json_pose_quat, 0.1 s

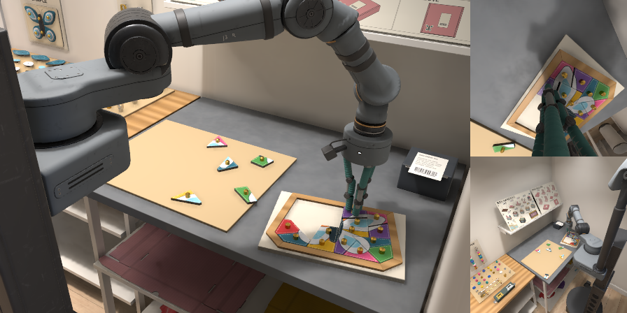R 525 -387 36, -1 0 -100, 3 -100 0, 11. Base. Camera -350 -589 666, 74 45 -50, 52 -85 1
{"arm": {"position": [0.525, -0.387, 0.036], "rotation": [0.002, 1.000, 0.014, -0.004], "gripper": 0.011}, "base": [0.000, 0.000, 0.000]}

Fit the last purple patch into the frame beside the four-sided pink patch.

{"arm": {"position": [0.526, -0.387, 0.036], "gripper": 0.021}}
